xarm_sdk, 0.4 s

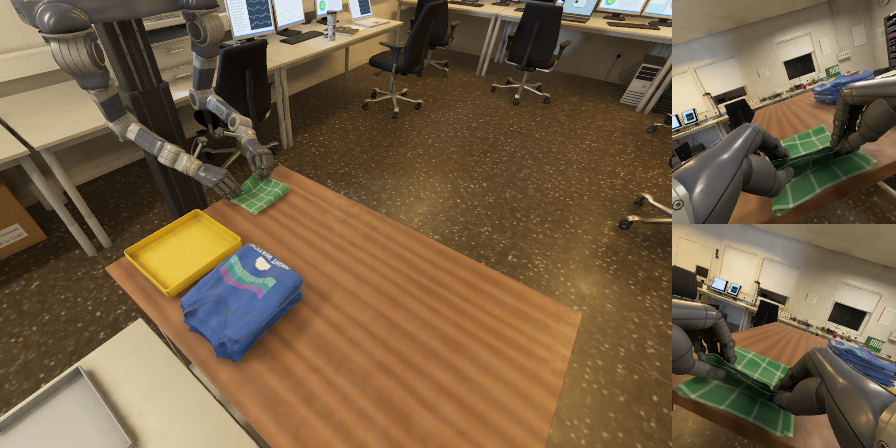R 462 -42 831, 43 39 -81, 88 1 47, 0, tips 14 39 126, 22 51 126, 4 51 126, -12 46 121, -28 50 109. L 453 59 831, 44 -39 -81, -88 -1 -48, 0, tips 16 -41 123, 21 -56 125, 4 -56 124, -13 -52 122, -28 -54 109. Base. Camera 1293 -529 1514, -46 57 -68, 77 64 1
right.set_servo_cartesian([461.6, -42.1, 830.7, 150.0, -20.0, 102.1])
right.set_gripper_position(0)
right.move_thumb(14.4, 39.0, 125.7)
right.move_index(21.6, 50.5, 125.6)
right.move_middle(3.8, 50.8, 125.7)
right.move_ring(-12.2, 46.3, 120.9)
right.move_little(-27.9, 50.4, 109.3)
left.set_servo_cartesian([452.9, 58.5, 831.4, -149.5, -20.4, -100.7])
left.set_gripper_position(0)
left.move_thumb(16.0, -41.4, 122.8)
left.move_index(21.3, -55.6, 125.3)
left.move_middle(3.9, -56.0, 124.1)
left.move_ring(-12.7, -52.3, 122.0)
left.move_little(-27.6, -53.9, 109.5)
base.move(0.0, 0.0, 0.0)

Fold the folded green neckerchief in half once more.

right.set_servo_cartesian([468.3, -42.7, 833.0, 150.0, -19.9, 102.1])
right.set_gripper_position(127)
right.move_thumb(14.9, 33.1, 123.7)
right.move_index(20.7, 62.6, 124.8)
right.move_middle(3.8, 61.1, 125.0)
right.move_ring(-12.7, 60.8, 121.4)
right.move_little(-27.4, 62.6, 109.3)
left.set_servo_cartesian([458.4, 58.6, 833.7, -150.0, -20.2, -100.5])
left.set_gripper_position(133)
left.move_thumb(14.8, -31.4, 124.8)
left.move_index(20.9, -62.2, 125.2)
left.move_middle(3.9, -61.8, 125.2)
left.move_ring(-12.7, -61.1, 121.5)
left.move_little(-27.6, -63.2, 109.5)
